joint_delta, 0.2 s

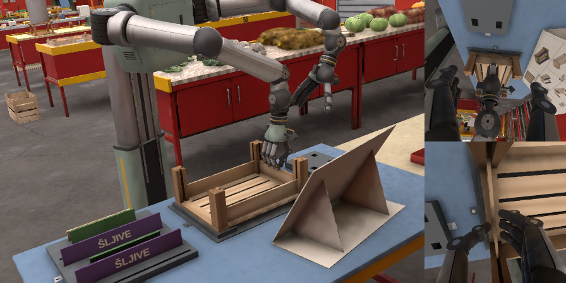R joints 82 -11 -124 55 -65 10 -89, 536 26 74, -4 -11 -99, -35 -93 12, 12, tips 0 -16 144, 23 14 146, 0 14 146, -23 14 146. L joints 95 34 -112 69 -63 40 -70, 601 178 252, -19 -48 -86, 94 -35 -1, 126, tips 0 76 145, 23 -74 147, 0 -74 147, -23 -74 147. Torso joints 914. Base. Camera 1294 -1302 722, -58 74 -34, 81 58 -10

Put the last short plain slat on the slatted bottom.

R525567533607482463564501t500500501i500500500m500500500r500500500 L500499501501500499501500t500500500m500500500r500500500 B500500500
